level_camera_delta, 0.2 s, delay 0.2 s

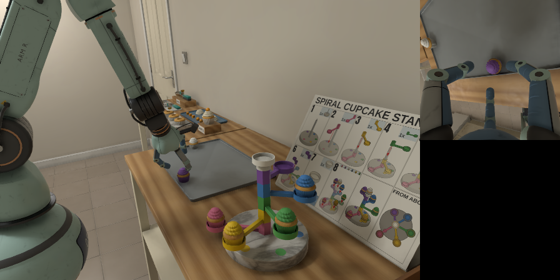R -128 379 892, 20 86 46, -35 50 -79, 66, tips 0 -41 147, 36 20 147, -35 21 147. Base. Camera 1344, -3 33 94, 100 8 0

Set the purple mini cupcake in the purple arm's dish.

R500506502500500500498t500502500i498499500m502499500 B500500500
